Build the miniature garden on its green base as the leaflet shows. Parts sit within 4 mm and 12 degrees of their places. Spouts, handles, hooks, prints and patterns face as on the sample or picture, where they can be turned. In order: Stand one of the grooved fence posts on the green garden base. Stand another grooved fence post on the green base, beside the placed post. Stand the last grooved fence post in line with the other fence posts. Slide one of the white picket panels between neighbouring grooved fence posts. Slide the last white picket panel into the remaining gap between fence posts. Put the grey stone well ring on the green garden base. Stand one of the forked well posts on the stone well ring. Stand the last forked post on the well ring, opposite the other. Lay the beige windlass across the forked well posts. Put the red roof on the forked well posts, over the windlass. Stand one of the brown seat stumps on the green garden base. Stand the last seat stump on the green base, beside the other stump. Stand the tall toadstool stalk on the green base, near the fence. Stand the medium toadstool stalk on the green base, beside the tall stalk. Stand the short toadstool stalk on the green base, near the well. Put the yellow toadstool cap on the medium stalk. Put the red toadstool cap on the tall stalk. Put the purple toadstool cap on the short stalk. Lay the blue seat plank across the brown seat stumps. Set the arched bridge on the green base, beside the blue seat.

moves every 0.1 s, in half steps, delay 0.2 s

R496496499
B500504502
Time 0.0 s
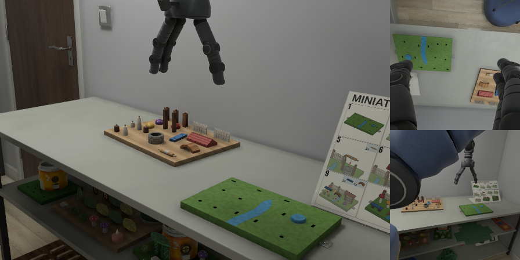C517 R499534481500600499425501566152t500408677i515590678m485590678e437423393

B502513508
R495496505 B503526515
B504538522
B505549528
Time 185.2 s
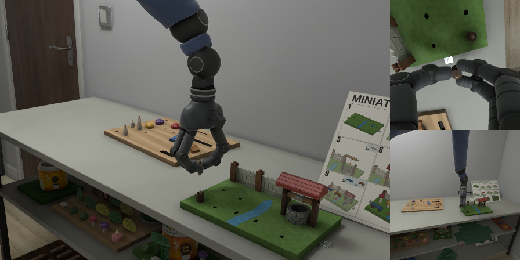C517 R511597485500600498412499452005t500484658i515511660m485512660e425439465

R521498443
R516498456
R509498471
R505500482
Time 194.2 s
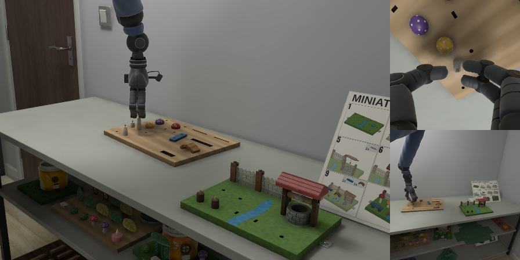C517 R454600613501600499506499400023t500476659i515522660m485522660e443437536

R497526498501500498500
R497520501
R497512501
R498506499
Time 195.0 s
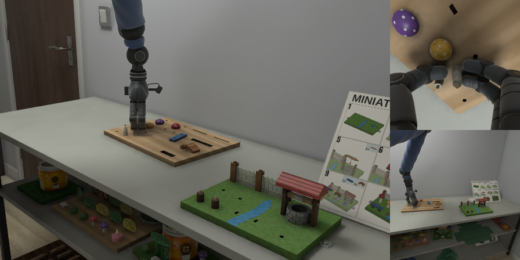C517 R454609613502600499506499400023t500476659i515522660m485522660e446442539

Rt500506500i500495500m500495500
Rt500504500i500495500m500495500
Ri500495500m500495500
Rt500503500i500495500m500495500
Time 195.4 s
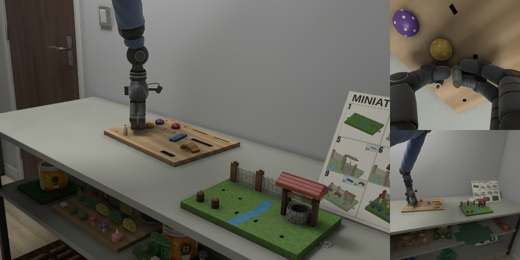C517 R454609613502600499506499400011t500483659i515517660m485517660e446442539

Rt500503500i500495500m500495500
Rt500499500i500495500m500500499
Ri500495500
Rt500501499i500500499m500498499
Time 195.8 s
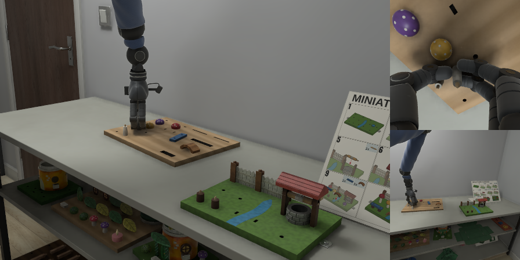C517 R454609613502600499506499400005t500485659i515511660m485513661e446442539

Rt500504498i500499499m500496499
Ri500500499
hold
R496490500i500498499
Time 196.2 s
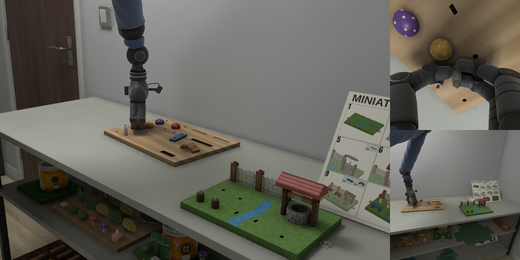C517 R454609613502600499506499400004t500485658i515511660m485512660e446442539

R496484500
R498476499m500496499
R498472499t500503499
R498474499m500496498
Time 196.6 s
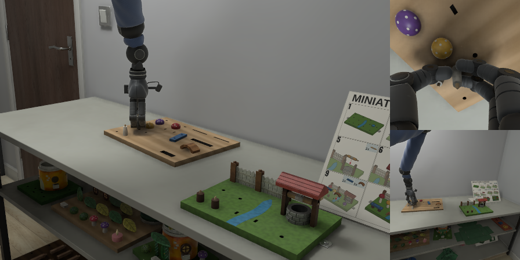C517 R453607613502600499506499400004t500485658i515510660m485512660e445440538

R498478499i500498499
hold
Rt500504498m500496498
hold
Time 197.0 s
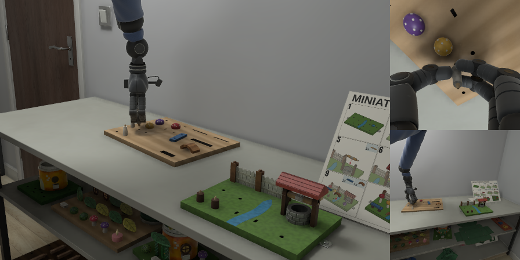C517 R453603613502600499506499400003t500485659i515510660m485512660e444438536

hold
R501486489
R509478475
R522476457500498500500m500495497
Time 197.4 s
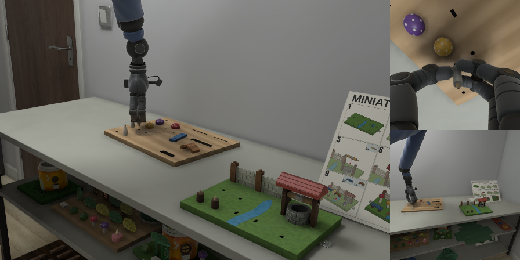C517 R454602613502600499506499400003t500485658i515510660m485512660e444437535

R531482441
R540484424499498502500
R547486412
R550488407e493500427
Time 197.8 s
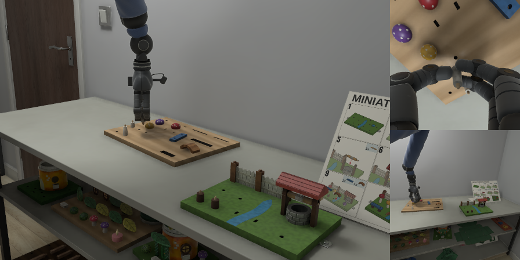C517 R461598600501600499507499400003t500485658i515510660m485512660e443436522

R550490407498498499500e491498435
R550492407e489500441
R550494407497498501500e489502446
R552494408e488500452
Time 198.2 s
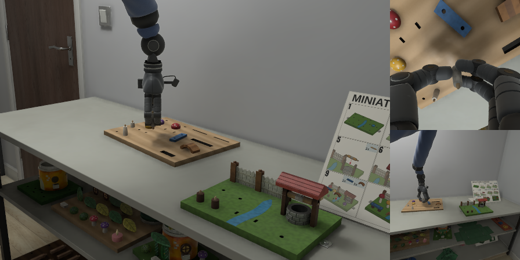C517 R472597580500600500508499400003t500485658i515510660m485512660e440435505

R552494408498498499500e489498459
R550496407498498499500e487498465
R550496407498498499500
R550496407497498501500
